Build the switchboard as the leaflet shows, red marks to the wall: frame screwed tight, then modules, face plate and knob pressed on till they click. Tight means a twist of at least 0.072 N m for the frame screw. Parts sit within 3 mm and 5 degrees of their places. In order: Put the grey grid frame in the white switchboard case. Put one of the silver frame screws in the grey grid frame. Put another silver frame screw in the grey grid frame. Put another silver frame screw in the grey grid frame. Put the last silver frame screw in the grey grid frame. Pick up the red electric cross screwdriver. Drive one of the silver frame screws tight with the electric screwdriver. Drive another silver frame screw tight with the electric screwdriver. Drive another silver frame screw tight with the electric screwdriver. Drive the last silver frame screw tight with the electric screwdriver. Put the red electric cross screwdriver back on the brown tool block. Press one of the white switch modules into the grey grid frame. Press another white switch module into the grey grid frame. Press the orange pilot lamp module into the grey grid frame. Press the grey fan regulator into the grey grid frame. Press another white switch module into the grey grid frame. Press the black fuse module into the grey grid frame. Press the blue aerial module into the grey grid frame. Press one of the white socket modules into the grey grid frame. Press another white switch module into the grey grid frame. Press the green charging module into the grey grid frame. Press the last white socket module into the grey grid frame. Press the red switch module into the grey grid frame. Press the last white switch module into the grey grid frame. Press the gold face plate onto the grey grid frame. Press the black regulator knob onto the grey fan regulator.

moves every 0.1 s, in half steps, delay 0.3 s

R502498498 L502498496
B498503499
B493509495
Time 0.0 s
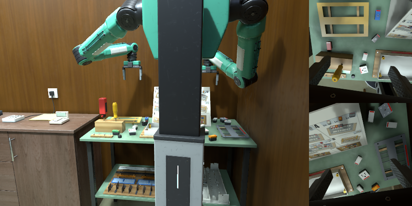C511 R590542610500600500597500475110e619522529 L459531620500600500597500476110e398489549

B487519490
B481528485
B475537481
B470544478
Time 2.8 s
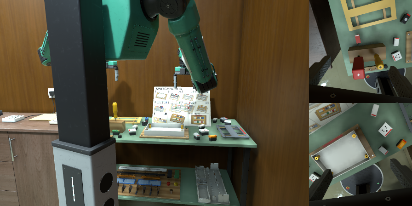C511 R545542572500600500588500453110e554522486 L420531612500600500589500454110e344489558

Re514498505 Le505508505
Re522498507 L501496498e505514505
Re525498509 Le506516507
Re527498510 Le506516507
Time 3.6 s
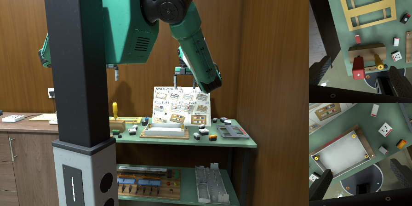C511 R545542572500600500588500453110e561522487 L420531612500600500589500454110e344493559

Re532500513 Le507530511
Re530500515 Le509532512
Re530498515 Le509532512
Re528498514 Le509534512
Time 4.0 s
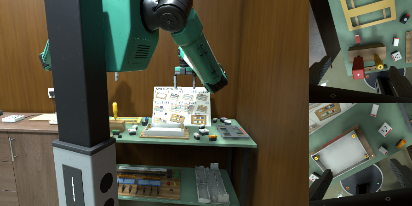C511 R545542572500600500588500453110e568523489 L420531612500600500589500454110e345498560

Re528498514 Le511532514
Re526498514 L501496498e511534514
Re524498515 Le511534514
Re522498513 Le513534513
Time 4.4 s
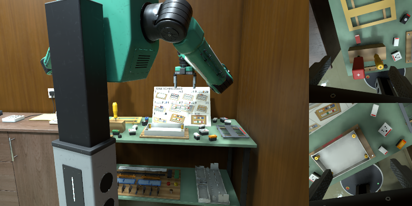C511 R545542572500600500588500453110e574523491 L420531612500600500589500454110e346504562

Re519498512 Le513532513
Re517498512 Le511526514
R501500496e515500511 Le506518515
Re513502511 L501498498e501510514
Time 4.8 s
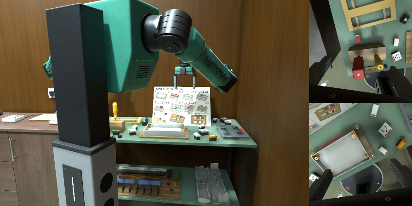C511 R545541572500600500588500453110e579523493 L420531612500600500589500454110e347511564

Re511502512 Le501506514
Re511502512 Le501504512
Re509502510 Le501506512
Re509502510 Le500506510
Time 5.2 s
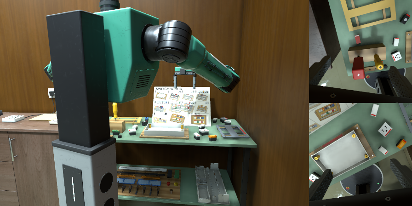C511 R545542572500600500588500453110e583523495 L420531612500600500589500454110e347513566

Re507504511 Le502508510
R501500498e504506509 Le504512509
Re504504507 Le504508509
R501498498500500500500e504502507 Le504504507
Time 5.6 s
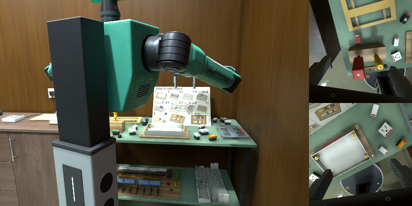C511 R545542572500600500588500453110e585524496 L420531612500600500589500454110e346514568

R501500496
Re501502504 Le503504503
L501500498
hold
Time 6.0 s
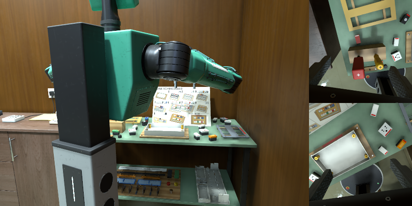C511 R545542572500600500588500453110e586525497 L420531612500600500589500454110e346515569

hold
hold
hold
hold
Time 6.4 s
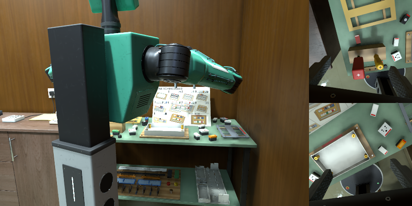C511 R545542572500600500588500453110e586525497 L420531612500600500589500454110e346515569

Le494480499
Le489466496
L499496496e486458495
Le488460495
Le491464496
Le493464497
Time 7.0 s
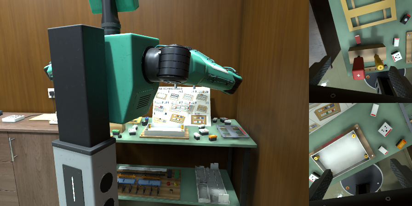C511 R545542572500600500588500453110e586525497 L420531612500600500589500453110e344509568

Le492466494
Re499498502 Le495464495
Le494460493
L500496498e497462495
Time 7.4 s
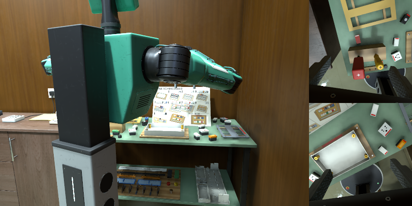C511 R545542572500600500588500453110e586525497 L420531612500600500589500453110e342502567

Le499468496
hold
hold
hold
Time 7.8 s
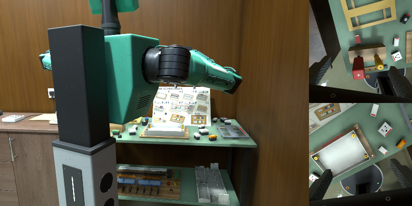C511 R545542572500600500588500453110e586525497 L420531612500600500588500453110e341494565

R503500497500500500460
R517512494500498500460e515488486
R537526491500494500460e530478472
R563540487500490500471e545472455
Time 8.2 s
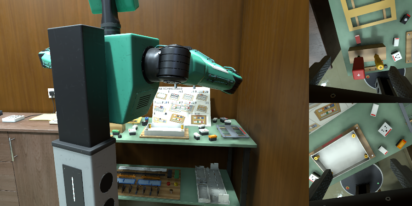C511 R545542572500600500588500453107e586525497 L420531612500600500588500453110e340493565

R580556483500488502500e551470445
R592564482500488502500e546484442
R598568481500486500500
R598570481500486500500
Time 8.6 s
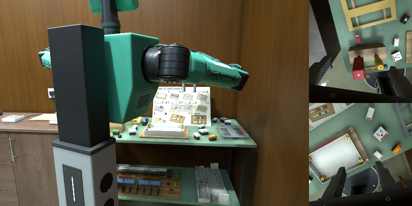C511 R556550570500600500591500459056e595519489 L420531612500600500588500453110e340493565

R596570481500486500500
R599570483502486500500
R599570483502484500500
R598570481502486500500
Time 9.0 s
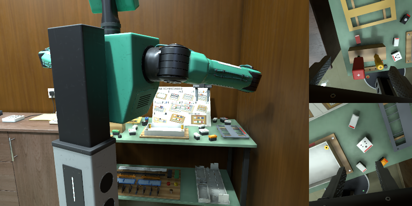C511 R576565566500600499595500468056e601523477 L420531612500600500588500453110e340493565

R597568483500486500500
R597568483500486500500
R595568484502486500500
R589568483501488498500
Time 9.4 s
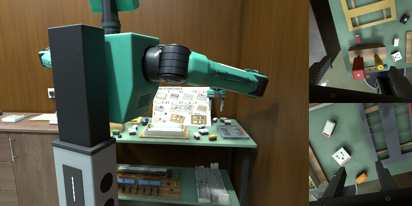C511 R597580563499600500598500479056e604527470 L420531612500600500588500453110e340493565

R575562486500488498500
R545554491
R519542495502498500500
R503522497
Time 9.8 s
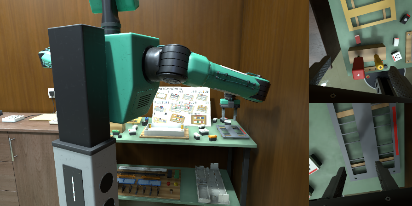C511 R616595560500600499599500488056e603531468 L420531612500600500588500453110e340493565

R500506498
hold
hold
hold
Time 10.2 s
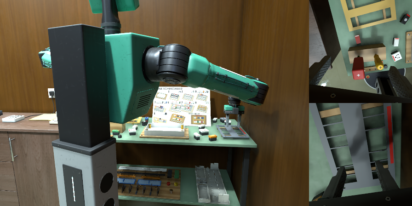C511 R618601559500600500599500489056e602534468 L420531612500600500588500453110e340493565

hold
hold
R497496497
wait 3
R503524497500498500500
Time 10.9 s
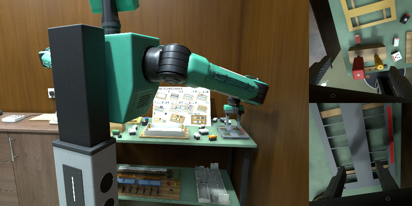C511 R618600559500600500599500489056e602534468 L420531612500600500588500453110e340493565

R504548499
R501558498
R500548498
R501528498
hold
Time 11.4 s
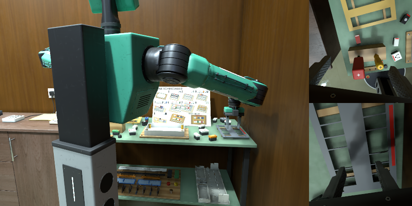C511 R619607560500600500600500490056e601537469 L420531612500600500588500453110e340493565

hold
hold
hold
hold
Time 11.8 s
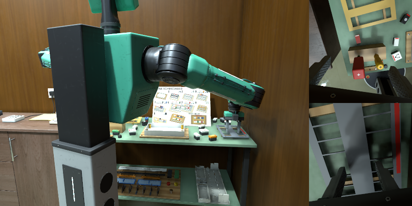C511 R619612559500600500600500490056e600539470 L420531612500600500589500453110e340493565

R499494496
R499494496
hold
hold
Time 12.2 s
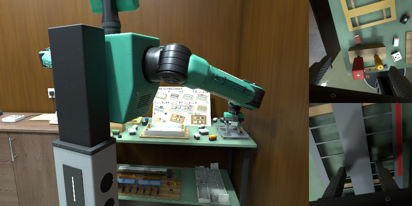C511 R619612559500600500600500490056e600539469 L420531612500600500588500453110e340493565

hold
R500498498500500500462
hold
hold
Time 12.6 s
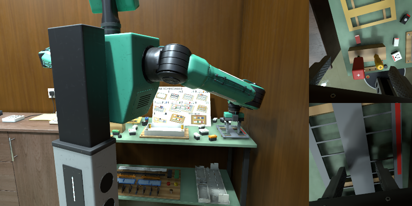C511 R619612559500600500600500490056e600538469 L420531612500600500588500453110e340493565

hold
R499486496
R499466496
R486442495500494500500
R464428488500482500500e519470483
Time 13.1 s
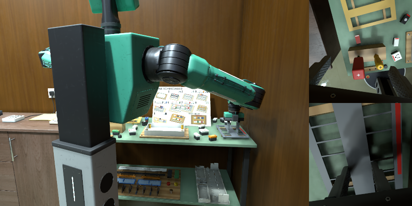C511 R619612559500600500600500490040e600538469 L420531612500600500588500453110e340493565

R433440477500466500500e520476473
R402468468500450502500e515492470
R381492466500440502500e507504478
R374498472500436502500
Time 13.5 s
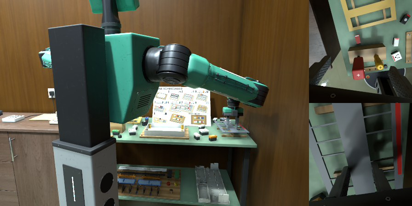C511 R614600558501600500600499499040e604533464 L420531612500600500588500453110e340493565

R370500479498434500500
R368500488498432500500
R371498502500432502500
R374498515500432502500e474506557
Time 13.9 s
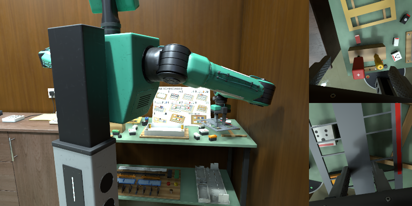C511 R590598552500600500591500541040e605534461 L420531612500600500588500453110e340493565

R378498531500434502500
R379498545500436500500
R387498551500440500500
R399496551500444502500
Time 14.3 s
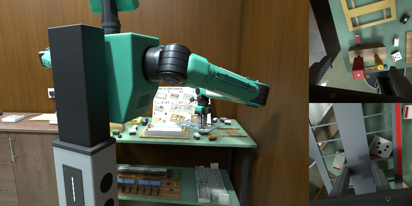C511 R563598554500600500561500579040e600536472 L420531612500600500588500453110e340493565

R419506540500454502500
R452518524502474501500
R480520509502488501500
R494510501
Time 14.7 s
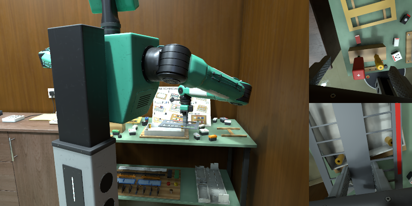C511 R540598565500600499523501597040e589537488 L420531612500600500588500453110e340493565

hold
hold
hold
hold
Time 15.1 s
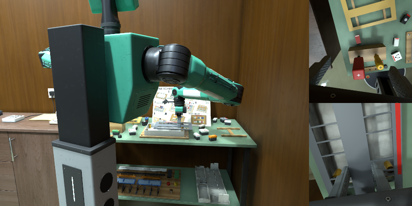C511 R536601568500600500514500599040e587539490 L420531612500600500588500453110e340493565

hold
R503502497
hold
hold
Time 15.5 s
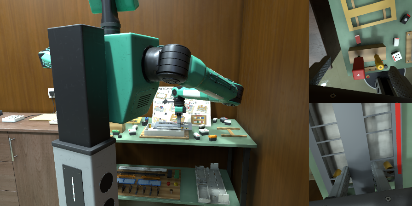C511 R536601568500600500514500599040e587539490 L420531612500600500588500453110e340493565

hold
R488492501
R474490504502498501500
R458492506504498501500e484498520
R451496503507500503500
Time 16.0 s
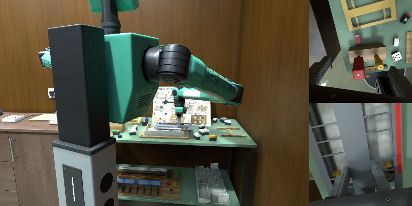C511 R536602568500600500514500599040e587539490 L420531612500600500588500453110e340493565

R455496502
R466498502505500503500
R478500501
R487500499
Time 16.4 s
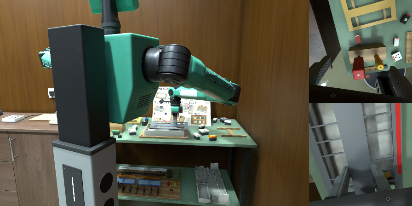C511 R527601569499600503514497599040e584540494 L420531612500600500588500453110e340493565

R496502499
R500504498
R501504498
R501502496
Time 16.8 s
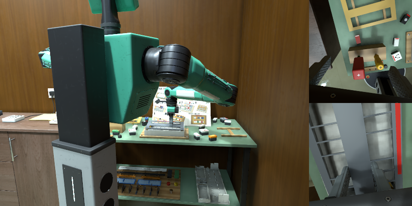C511 R523601570498600505514496599040e582541495 L420531612500600500588500453110e341493565

R503502495
R503502497
R503502497500500498500
R503502495501500496500
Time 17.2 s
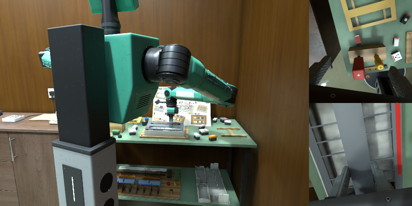C511 R523603570498600505514496599040e582541494 L420531612500600500588500453110e340493565

hold
R501500494500498498500
R501500494
R501502496496500501500
